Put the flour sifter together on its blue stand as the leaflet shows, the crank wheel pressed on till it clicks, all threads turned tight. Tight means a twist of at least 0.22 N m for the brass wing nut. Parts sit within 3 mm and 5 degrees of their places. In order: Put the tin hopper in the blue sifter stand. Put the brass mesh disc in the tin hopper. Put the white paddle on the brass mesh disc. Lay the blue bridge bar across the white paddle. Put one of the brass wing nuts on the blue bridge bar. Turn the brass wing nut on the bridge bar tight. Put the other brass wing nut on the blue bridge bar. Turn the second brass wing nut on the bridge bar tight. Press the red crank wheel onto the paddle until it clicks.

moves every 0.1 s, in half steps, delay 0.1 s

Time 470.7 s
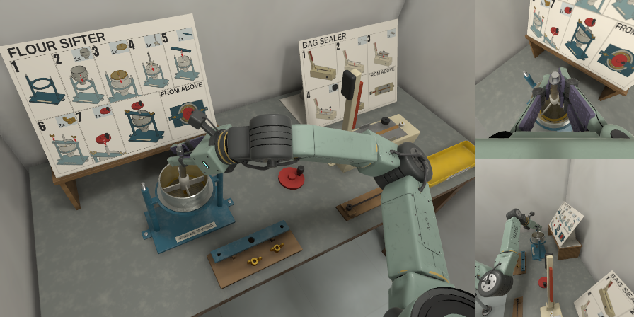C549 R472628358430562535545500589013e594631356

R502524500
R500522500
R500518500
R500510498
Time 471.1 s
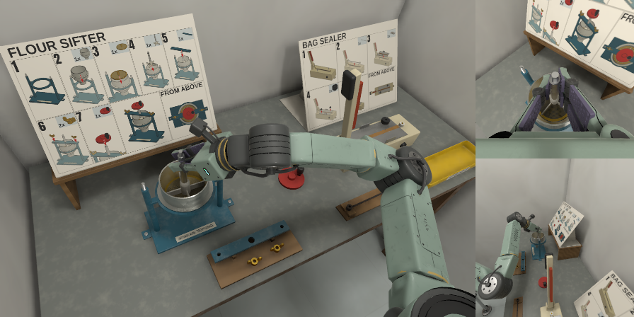C549 R472633358430562536545500589013e595634356

hold
R500502500
hold
R500502500498500500510
R500502500498500500509
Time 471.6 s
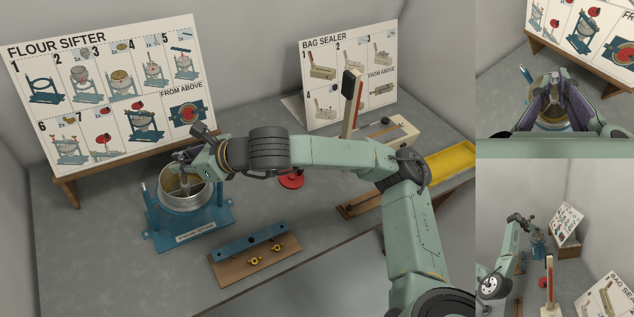C549 R472634358430562536545500589013e595635356

hold
hold
R502498500500500500522
R510490495
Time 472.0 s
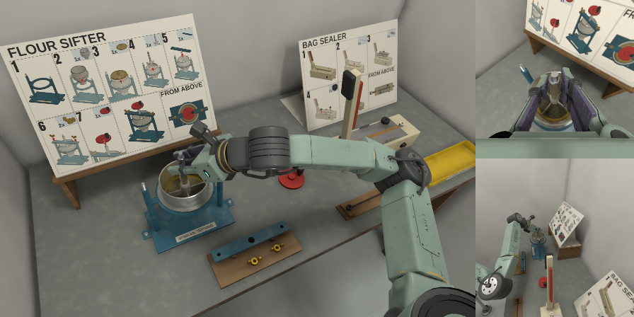C549 R472634358430562535545500589022e595635356

R523482489
R538468482
R550462475500498498506
R555476470497490490500
